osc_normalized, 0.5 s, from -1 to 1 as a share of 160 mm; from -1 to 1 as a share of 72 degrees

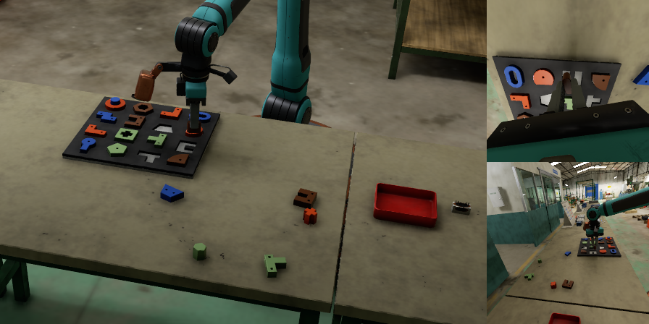R 619 -243 85, 0 0 -100, 99 16 0, 14. Camera 2238 -70 1040, -84 -2 -55, -7 100 6

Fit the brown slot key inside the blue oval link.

[-0.609, 0.003, -0.066, -0.001, -0.001, -0.167, 1.00]
